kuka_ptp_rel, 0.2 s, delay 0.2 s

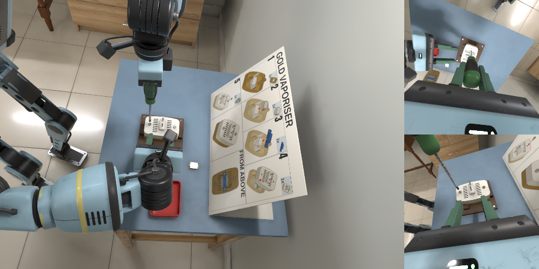R joints 93 10 -70 50 -64 75 -84, 568 42 95, -30 76 -57, 93 37 -1, 42. L joints 117 25 -78 95 91 -101 98, 509 90 235, 0 0 -100, -46 89 0, 29. Torso joints 399. Camera 689 -266 758, -3 49 -87, 91 38 18

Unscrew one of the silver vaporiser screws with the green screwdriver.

R: PTP_REL {A1 0.11, A2 0.09, A3 0.01, A4 0.24, A5 -0.01, A6 -0.02, A7 0.17}
L: PTP_REL {A1 0.51, A2 0.28, A3 -0.43, A4 -0.07, A5 0.41, A6 0.25, A7 -25.43}
L: GRIP(0.4)
SET_torso({t1 -0.8})
